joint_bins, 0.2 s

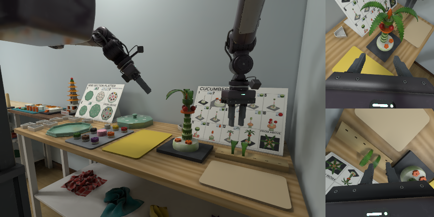R joints 90 71 -122 84 -59 3 67, 428 -479 929, -1 0 -100, -59 81 1, 30. L joints 73 24 -95 113 -42 -32 -83, 404 -127 1044, 30 -57 -76, -89 -46 0, 70. Torso joints 871. Base. Camera -249 -471 1095, 91 38 -18, 39 -92 0

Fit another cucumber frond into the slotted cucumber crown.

106 121 137 108 139 132 187 69 128 128 128 128 128 128 128 162 128 128 128 128
